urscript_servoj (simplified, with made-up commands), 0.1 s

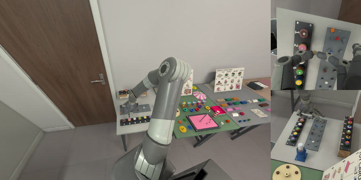R joints 61 35 44 126 -37 32 13, 485 -118 61, 11 14 -98, 95 -31 7, 8, tips 0 -19 158, 30 116 164, 0 12 160, -30 120 161. Torso joints 748. Camera 11 111 826, 64 -41 -66, -54 -84 0
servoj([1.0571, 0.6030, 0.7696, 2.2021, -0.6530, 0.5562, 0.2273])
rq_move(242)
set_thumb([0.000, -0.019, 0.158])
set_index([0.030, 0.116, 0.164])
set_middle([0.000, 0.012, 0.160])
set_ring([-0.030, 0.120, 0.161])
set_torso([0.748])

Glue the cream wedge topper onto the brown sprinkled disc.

servoj([1.0423, 0.6141, 0.8083, 2.2195, -0.6804, 0.5834, 0.1350])
rq_move(255)
set_thumb([0.000, -0.017, 0.158])
set_index([0.030, 0.115, 0.164])
set_middle([0.000, 0.009, 0.159])
set_ring([-0.030, 0.120, 0.162])
